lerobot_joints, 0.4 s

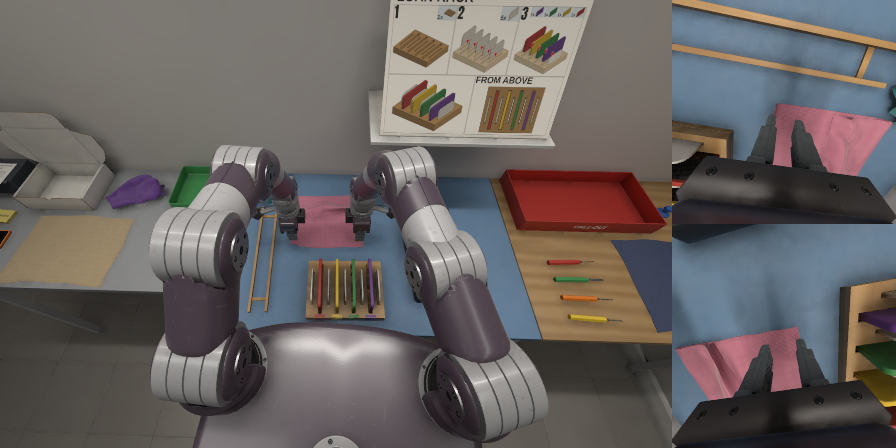R joints -20 75 -5 80 0 29 -75, 513 -29 854, 0 0 -100, -100 -9 0, 35. L joints -1 46 46 61 0 27 -84, 491 181 860, 1 0 -100, 100 8 1, 24. Torso joints 813. Base. Head 5 57. Camera 13 6 1676, 54 4 -84, 8 -100 0
{"right_j1.pos": -19.6, "right_j2.pos": 75.4, "right_j3.pos": -5.0, "right_j4.pos": 80.2, "right_j5.pos": -0.4, "right_j6.pos": 29.3, "right_j7.pos": -75.3, "right_grip.pos": 37, "left_j1.pos": -1.1, "left_j2.pos": 45.6, "left_j3.pos": 46.2, "left_j4.pos": 60.6, "left_j5.pos": -0.1, "left_j6.pos": 27.2, "left_j7.pos": -84.1, "left_grip.pos": 26, "t1.pos": 813.5, "forward.pos": 0.0, "left.pos": 0.0, "turn_left.pos": 0.0, "pan.pos": 4.6, "tilt.pos": 57.2}

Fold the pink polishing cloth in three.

{"right_j1.pos": -19.2, "right_j2.pos": 79.9, "right_j3.pos": -4.4, "right_j4.pos": 76.2, "right_j5.pos": -0.4, "right_j6.pos": 28.1, "right_j7.pos": -75.7, "right_grip.pos": 34, "left_j1.pos": 0.0, "left_j2.pos": 48.5, "left_j3.pos": 47.9, "left_j4.pos": 60.0, "left_j5.pos": 0.0, "left_j6.pos": 23.0, "left_j7.pos": -85.1, "left_grip.pos": 26, "t1.pos": 813.5, "forward.pos": 0.2, "left.pos": -0.2, "turn_left.pos": 0.0, "pan.pos": 4.7, "tilt.pos": 57.2}
